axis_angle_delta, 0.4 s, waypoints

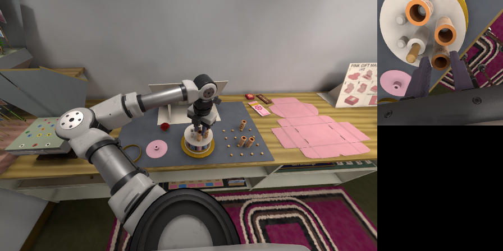R 611 -74 170, 0 0 -100, -66 -75 0, 28. Base. Head -3 48. Camera 249 -4 614, 67 -3 -74, -5 -100 0

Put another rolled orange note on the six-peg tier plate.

position: -1.8 -3.1 2.8; rotation: -0.01 -0.02 -1.00 2.4; gripper: 3.6
base: 0.0 0.0 0.0
